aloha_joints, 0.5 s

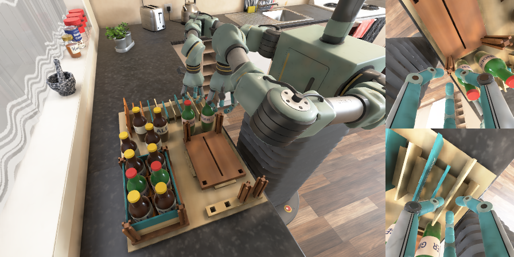R joints 97 61 -95 129 -122 108 38, 382 -280 76, 0 -1 -100, -100 9 0, 28, tips 0 -22 146, 19 11 147, -19 11 147. L joints 100 3 -80 106 -118 120 60, 361 -73 171, 0 0 -100, 100 -8 0, 27, tips 0 21 147, 19 -11 146, -19 -11 146. Torso joints 376. Base. Camera 659 373 607, -26 -64 -72, -92 40 -2
[1.746, 0.044, -1.397, 1.854, -2.063, 2.087, 1.047, 0.19, 0.000, 0.021, 0.147, 0.019, -0.011, 0.146, -0.019, -0.011, 0.146, 1.691, 1.063, -1.666, 2.244, -2.126, 1.877, 0.667, 0.20, 0.000, -0.022, 0.146, 0.019, 0.011, 0.147, -0.019, 0.011, 0.147, 0.376, 0.000, 0.000, 0.000]

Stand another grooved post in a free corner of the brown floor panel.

[1.800, 0.343, -1.397, 1.979, -1.997, 2.112, 0.870, 0.32, 0.000, 0.031, 0.147, 0.027, -0.016, 0.146, -0.027, -0.016, 0.147, 1.691, 1.063, -1.667, 2.244, -2.126, 1.877, 0.667, 0.19, 0.000, -0.022, 0.147, 0.019, 0.011, 0.147, -0.019, 0.011, 0.147, 0.376, 0.000, 0.000, 0.000]
